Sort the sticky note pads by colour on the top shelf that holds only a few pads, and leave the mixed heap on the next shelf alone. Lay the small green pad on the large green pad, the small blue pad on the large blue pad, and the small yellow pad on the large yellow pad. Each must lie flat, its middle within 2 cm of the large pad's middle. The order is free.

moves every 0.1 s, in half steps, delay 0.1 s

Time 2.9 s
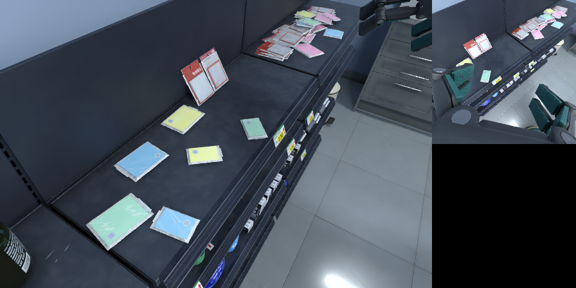C545 R578557380474573563596526510112e579590250

hold
R493506503
R482518507498498498500
R469530512495498495500
R458540518493498493500
R448550525493496493500e487526524
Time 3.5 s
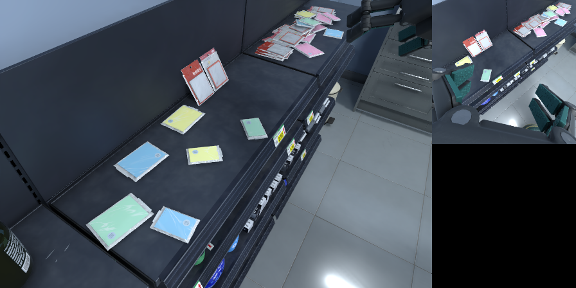C545 R571563383476576560597523510112e578592252

R440560527491496492495e486530528
R435566528490496490500e486528530
R431566529490494490487
R433568530490494490500
R433568530492494490491
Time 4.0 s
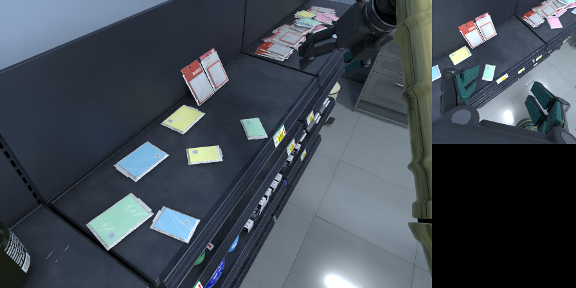C545 R553581391481584551598515512098e574599260

R435570532492494490500e487526534
R435572532489494492491e484526542
R439574531489496492500e486526538
R443578532492496490496
R450574529492494490500
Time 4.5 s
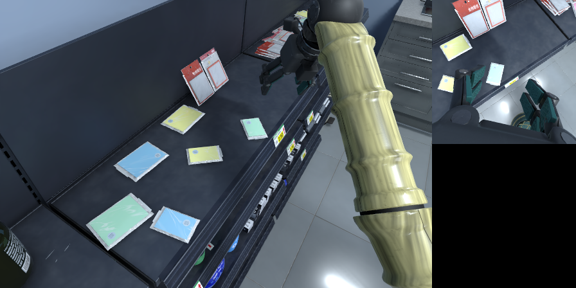C545 R534604400489590542599504516077e570606271

R458574526491494492500
R468568526491496494500e491524533
R477564524493496495500
R484554519
R491542513498498500500
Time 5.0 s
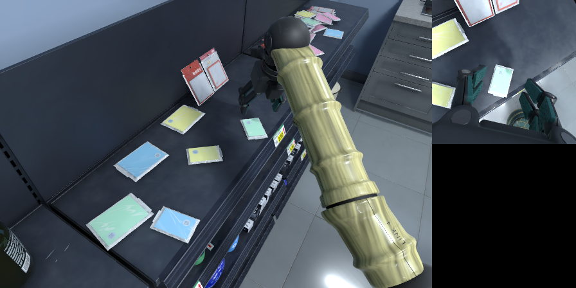C545 R527621407493593536598500519077e568611279

R498532508
R501524506
R499514504
hold
hold
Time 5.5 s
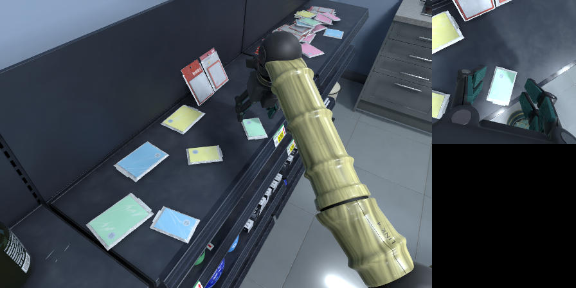C545 R527627408493593536598500519077e568614280

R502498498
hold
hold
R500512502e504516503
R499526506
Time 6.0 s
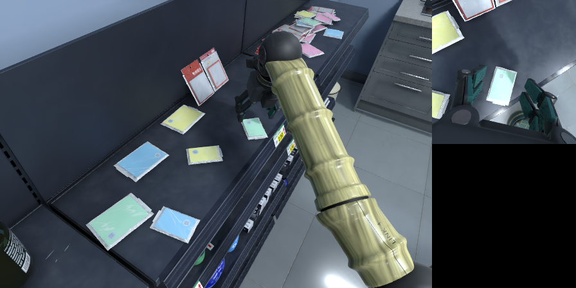C545 R527628408493593536598500519077e568615280

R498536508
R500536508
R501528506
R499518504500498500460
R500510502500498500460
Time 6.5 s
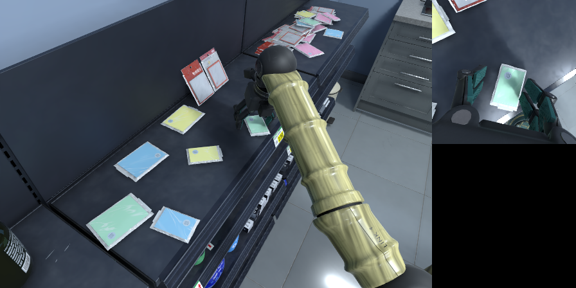C545 R526636410493593536598500520076e569619281

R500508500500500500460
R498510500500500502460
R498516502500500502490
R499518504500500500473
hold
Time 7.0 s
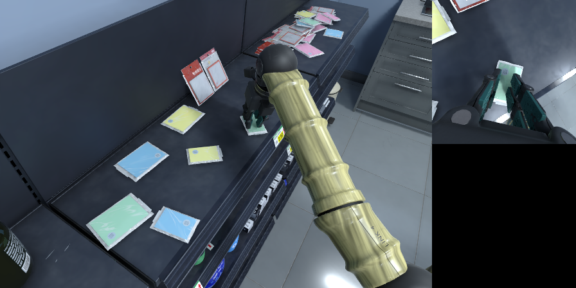C545 R527635410493593536598500520035e569618282

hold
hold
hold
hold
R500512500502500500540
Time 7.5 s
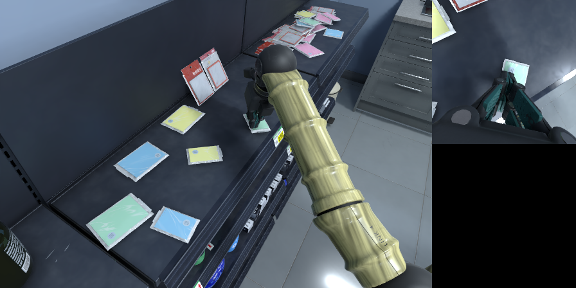C545 R526635410493593535598500520000e569618282

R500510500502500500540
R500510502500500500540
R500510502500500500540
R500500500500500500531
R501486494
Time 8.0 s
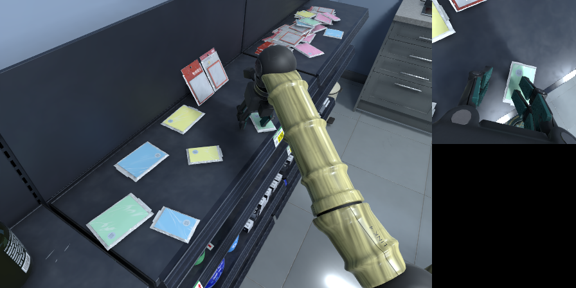C545 R526635410493593535598500520076e569618281

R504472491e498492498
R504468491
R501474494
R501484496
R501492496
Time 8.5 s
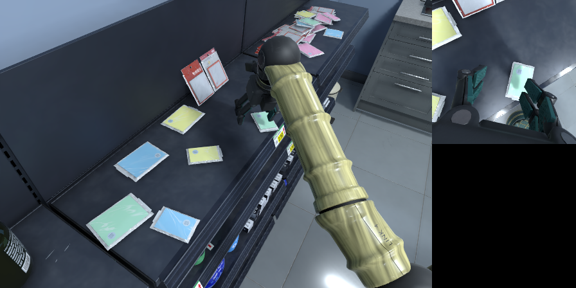C545 R527629409493593536598500520077e569615281

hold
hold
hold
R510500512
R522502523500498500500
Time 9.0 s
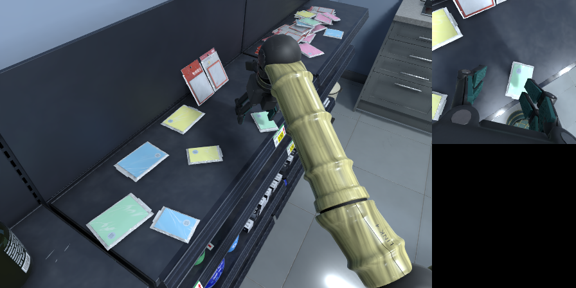C545 R528628409493593536598500520077e568615281

R534504535500496500500
R537510540500494500500e495512527
R528522532e500522522
R516534522
R506530511
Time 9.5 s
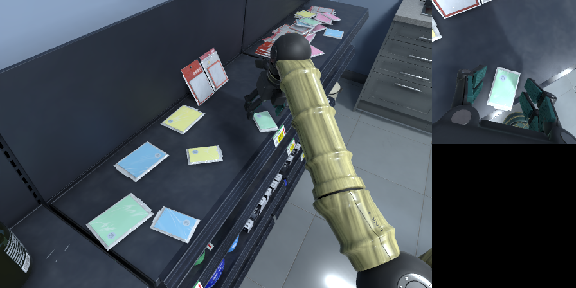C545 R535633418492593535597500523077e568618287

R501522504500498500460
R500510500502498500460
R500504498502500500460
R500500498500500500460
R500500498500500500490
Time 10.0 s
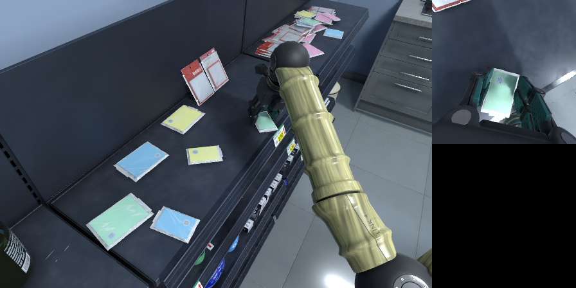C545 R535637419491593535597500524052e568620287

R500500500500500500490
R500500500500500500490
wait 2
R500482498
R497464495
R487448485e493472496
R471444470e496474489
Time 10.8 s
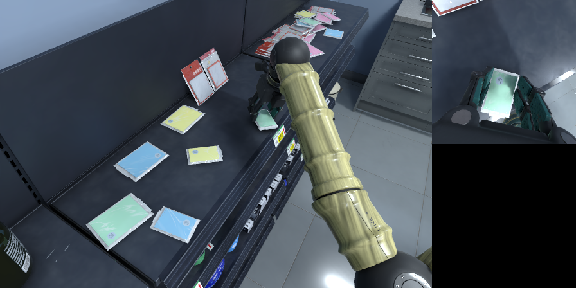C545 R534631418491593536597500524052e567616286

R452456452500492500500e501476476
R435470438500484500500e505476466
R428484431500480500500e510488461
R423494426500478502500e512492460
R423500426500478502500e511492463
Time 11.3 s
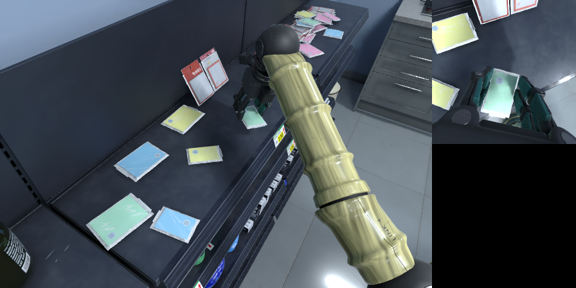C545 R518623403488593534594499535052e569611277

R423498426500478500500e511492465
R423498426500478500500e510492469
R423500426500478502500e510490471
R422498428500478502500e509490475
R423498426500478502500e506490481
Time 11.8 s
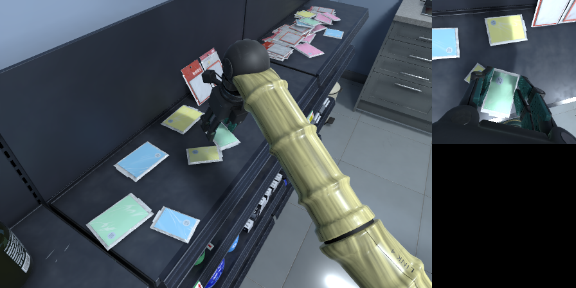C545 R497623382481593531584499554052e571609269

R425498426500478502500e505490483
R424500428500478502500e502488488
R422500428500478502500e502486490
R423500426500478500500e499486496
R423498426498478500500e498486502
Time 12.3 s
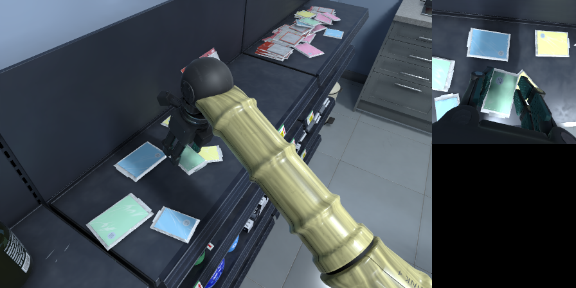C545 R473623360475593526570499571052e572606267

R423498426498478502500
R424498428499478504500
R426500428500478502500
R432504434500482502500
R440508443500486502500
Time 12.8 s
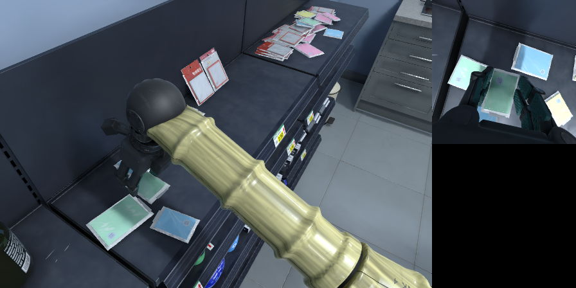C545 R454623342471593521556499583052e570600269

R453514458
R465516469e495506515
R479518482e498510510
R491520492
hold
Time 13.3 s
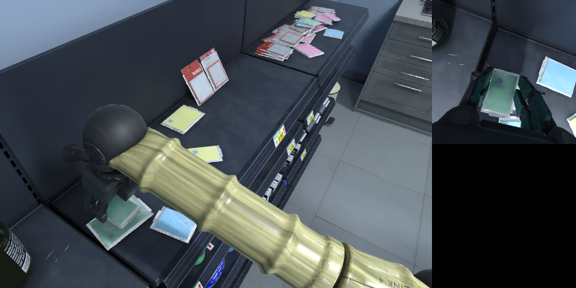C545 R444627332469593519552499585052e569601272

R502502500
hold
hold
R502510500
R502520502
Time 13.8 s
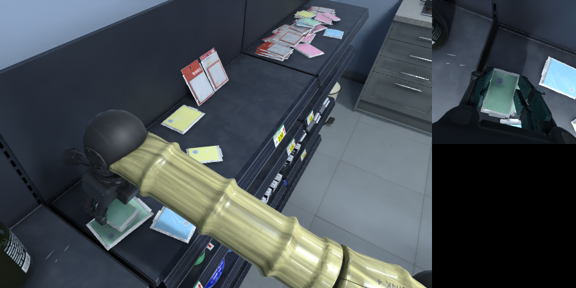C545 R444629332469593519552500585052e569601272

R502524502
R502522502
R502518500
R502512498500500500516
hold
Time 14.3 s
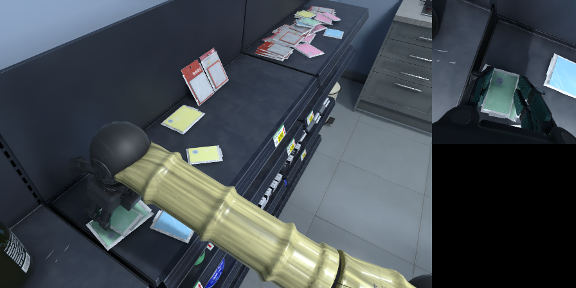C545 R445635333469593519552500585057e570604271

R500500500
hold
hold
hold
R502482498
R507466497500500500503
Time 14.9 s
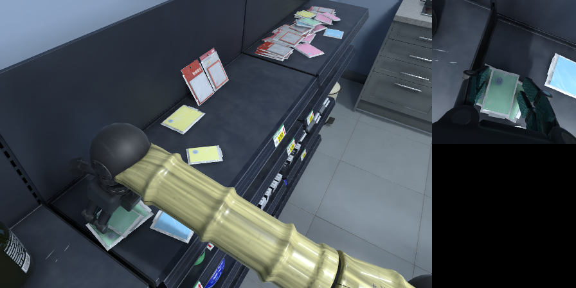C545 R445633333469593519552500585068e570604271

R525456497500496500500
R540456494500494502500
R530470494e513478464
R511490498e502452478
R502500502500500498500e501440484
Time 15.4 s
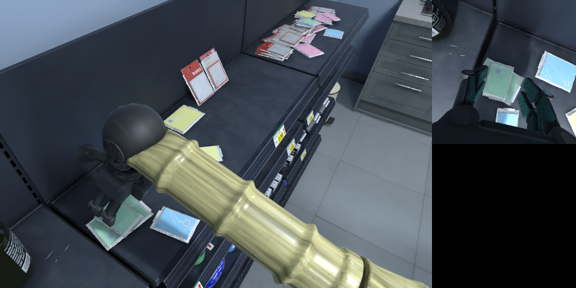C545 R451625332467593518550501587071e572597264

Re503436484
Re503434486
hold
R500498498
R500502502
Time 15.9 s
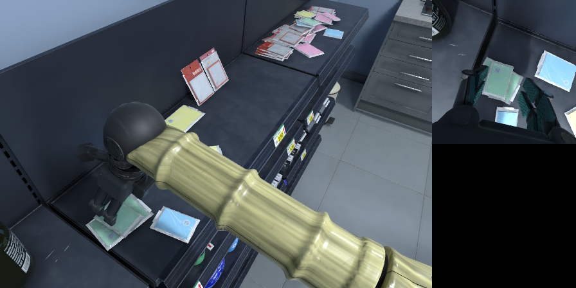C545 R451625332468593518550500587071e573585261

Re504396501
Re507362504
R504492491e507388507
Re506430509
R498502498500500498500e502440519
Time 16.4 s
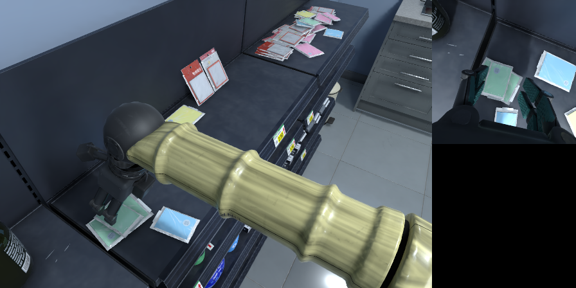C545 R451625332467593518549501587071e574562263

Re502442523
R502498500e504442523
Re503444525
Re502446529
Re504448531
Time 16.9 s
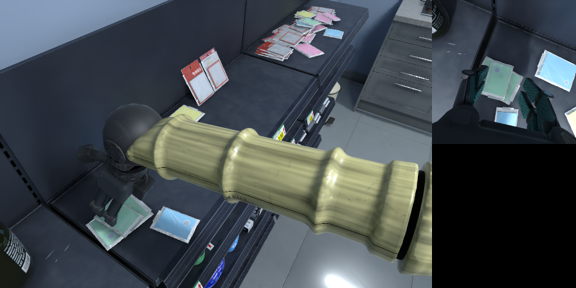C545 R451625332468593518549500587071e575547269

Re501452535
Re501454537
R502498498e501456539
R505500497500500500506e505456538
R534496494500496500500e522442512
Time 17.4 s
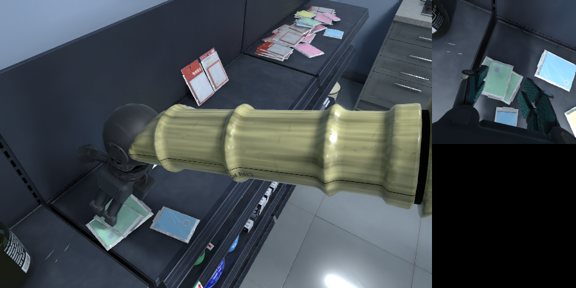C545 R451625332468593518550500587071e576534279

R573488490500490500500e544422484
R593488486502488500500e554412484
R591494485502488500500
R573508490500490500500
R554518494498494498500
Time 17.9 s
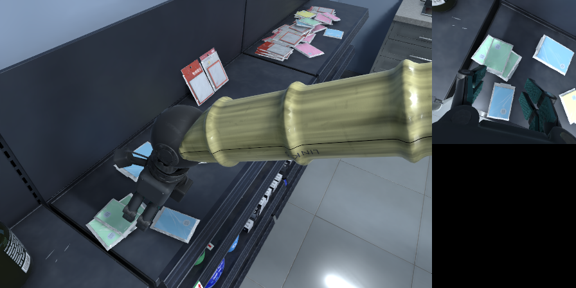C545 R472624329464592516541500591077e588514276

R533522496498496498500
R517518497
R509512498
hold
hold
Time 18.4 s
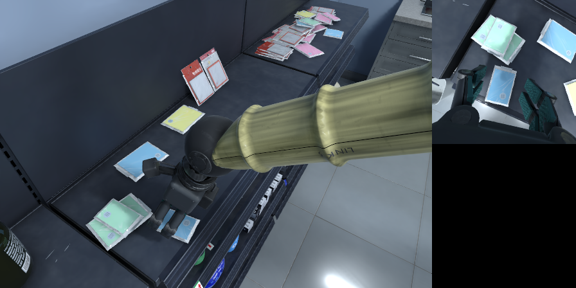C545 R477628328465592514539500592077e590512276

hold
R498510500
R494522501
R492528500500498500500
R492528500
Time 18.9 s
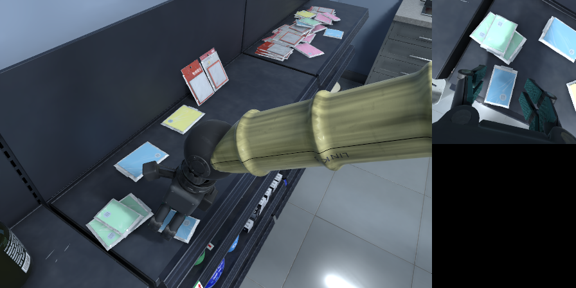C545 R476632329465593514539500592077e588514277

R496522501
R498514500502500500460
R498506498502500500460
R500502498500500500460
R501506504500500500460
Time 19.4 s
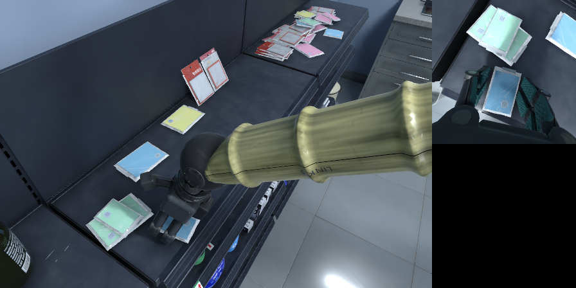C545 R475636328465593514538500593052e586517277

R499506504500500500490
R500506502500500500490
R500506500500500500490
hold
hold
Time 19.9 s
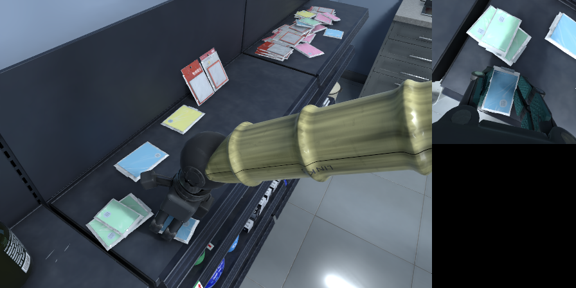C545 R475636328465593514538500593052e586517277

R500490502e505490507
R497470504
R491450517
R486442530
R471452553
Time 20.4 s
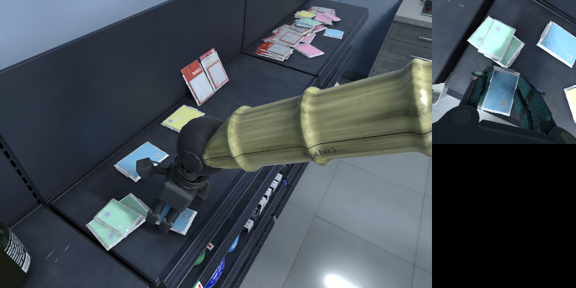C545 R473627332465593514538500593052e587513280

R457468575e474508558
R450486590e465518573
R447496594e461528574
R450498590e461534574
R453498585e465536573
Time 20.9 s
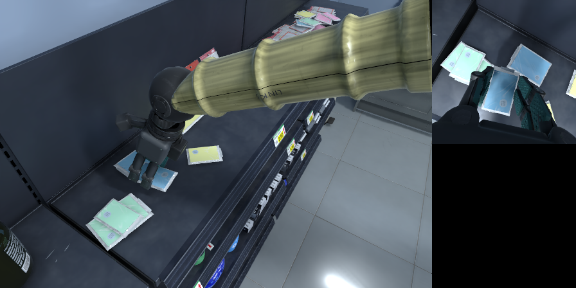C545 R458622358466593514538500593052e578520298

R456500577
R462506570
R470514557
R475516542
R488516522
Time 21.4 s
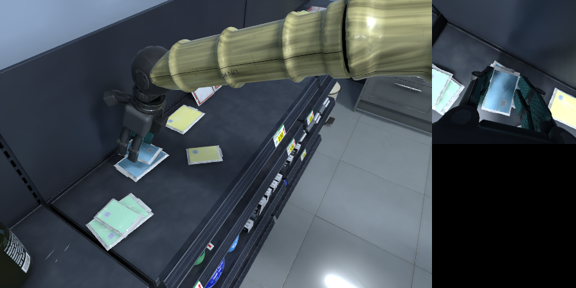C545 R449626374466593514538500592052e570531313

R496514507
R500510500
hold
hold
hold
hold
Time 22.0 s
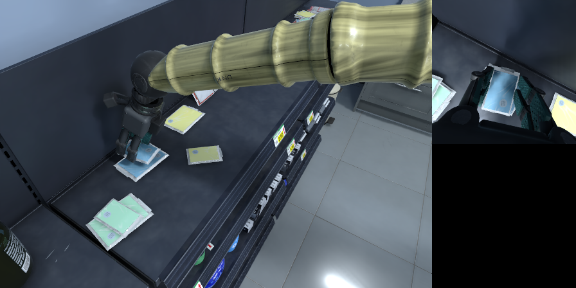C545 R449627375465593514538500593052e569533314

hold
R501496496
hold
R503498496
hold
hold
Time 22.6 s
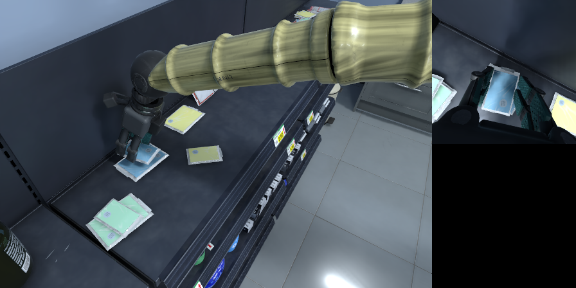C545 R449627374465593514538500593052e570532314

R502508500
R502518500
R502524500
R502522500
R502516500
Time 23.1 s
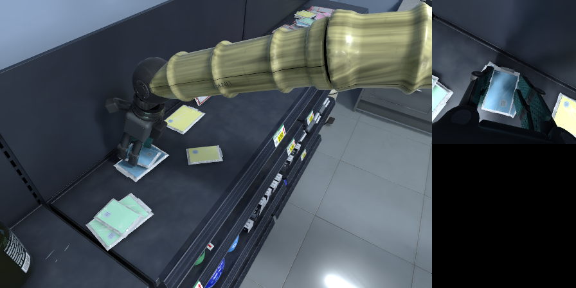C545 R449633375465593514538500593052e569534314

R502510500500500500516e498502508
hold
R500500500
hold
hold
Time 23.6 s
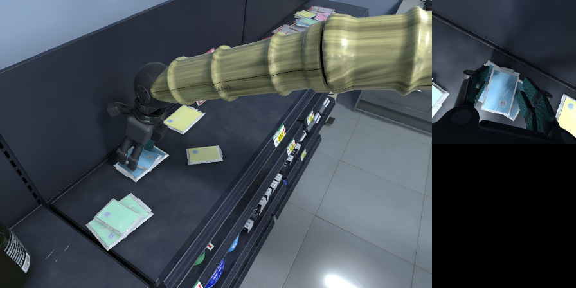C545 R449634375465593514538500593068e568535315

hold
hold
hold
R502500500
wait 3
R504480499
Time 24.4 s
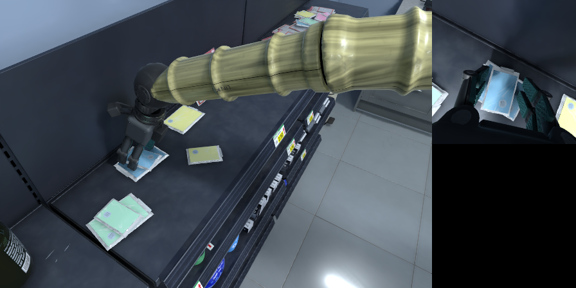C545 R449634375465593514538500593068e568535315

R508464500
R522456500500494502500
R540458502500488500506
R562466506500478500500
R580476506500468500507
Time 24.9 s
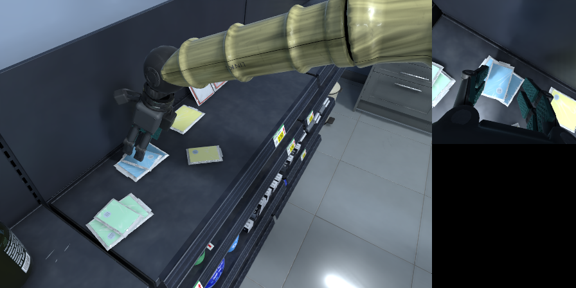C545 R458624376463592511529500596074e575521316

R592486508498464498500e553414541
R594494508498464498500e554424549
R591502506500464498500e555432562
R585508504500464498500
R572514506498470498500
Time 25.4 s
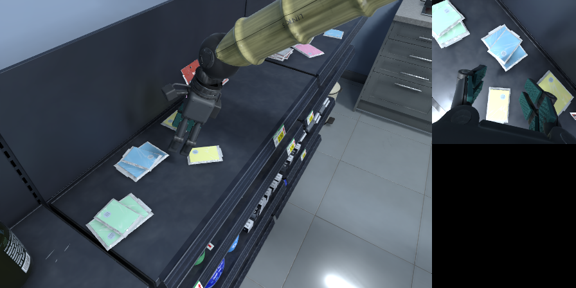C545 R482623378462592499495499600077e590500332

R556520505498478498500e524480545
R530524502498486498500e505496517
R513522498e492508500
R502512498
R502504498
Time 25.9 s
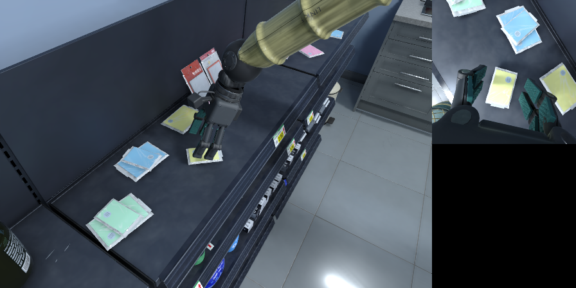C545 R490629379463593494483500599077e593498337

hold
hold
hold
R500500500
R500500500
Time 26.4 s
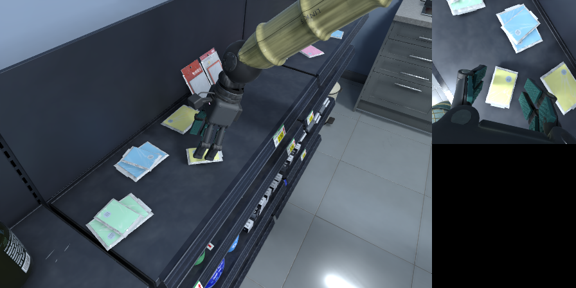C545 R490629379463593494484500599077e592498337

hold
hold
R496508499
R494520499
R494526499
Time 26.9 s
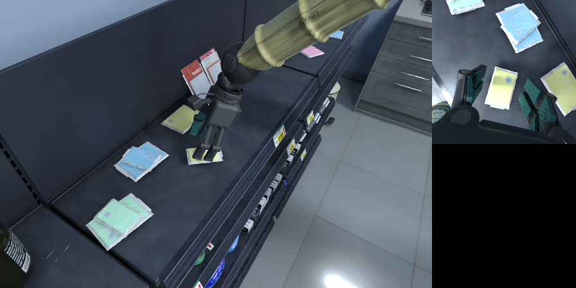C545 R489632379463593494484500599077e591500338

R492526498
R494520499
R498512500
R500504500
hold
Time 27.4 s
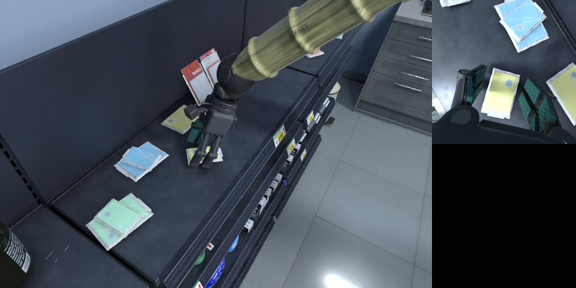C545 R488636379463593494484500599077e589503339

R502500498500500500460
R502500498500500500460
R500500498500500500460
R500500498500498500460
R500504498500498500490
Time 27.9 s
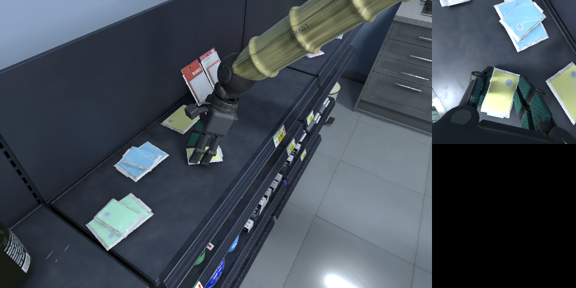C545 R488636379463593494483500599052e589503339

R500504498500500500490
R500504498500500500490
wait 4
R500488500
R498472502500502500500
R493456513500506500500
